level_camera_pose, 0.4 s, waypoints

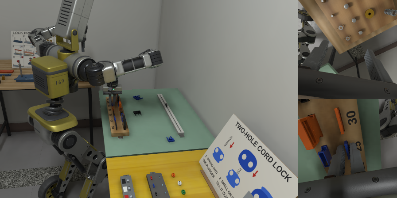R -172 750 1388, 0 100 0, -98 0 -22, 11. L -466 566 1810, 0 100 0, 53 0 85, 70. Base. Camera 790, 3 45 89, 100 -7 0
R457688597500600500402500478011 L384642702500600500553500585070 B500500500

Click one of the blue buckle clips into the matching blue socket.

R459677597500600500402500481011
